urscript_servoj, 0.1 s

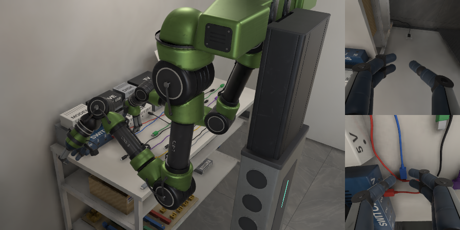R joints -8 8 94 -4 -59 -167, 592 -147 832, 5 9 -99, -100 5 -5, 24, tips 0 -21 145, 12 19 146, -12 20 146. L joints -3 -4 129 -41 -99 -95, 493 275 971, 43 -1 -90, 1 100 0, 24, tips 0 21 145, 12 -20 147, -12 -20 147. Torso joints 642. Base. Camera -354 920 1764, 48 -71 -51, -82 -57 3
servoj([-0.1333, 0.1357, 1.6425, -0.0671, -1.0273, -2.9110]) # right
rq_move(207) # right
set_thumb([0.000, -0.021, 0.145]) # right
set_index([0.012, 0.019, 0.146]) # right
set_middle([-0.012, 0.020, 0.146]) # right
servoj([-0.0473, -0.0657, 2.2518, -0.7213, -1.7227, -1.6564]) # left
rq_move(207) # left
set_thumb([0.000, 0.021, 0.145]) # left
set_index([0.012, -0.020, 0.147]) # left
set_middle([-0.012, -0.020, 0.147]) # left
set_torso([0.642])
set_base([0.000, 0.000, 0.0000])

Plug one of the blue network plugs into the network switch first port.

servoj([-0.1407, 0.1389, 1.5904, -0.0715, -0.9799, -2.9214]) # right
rq_move(206) # left
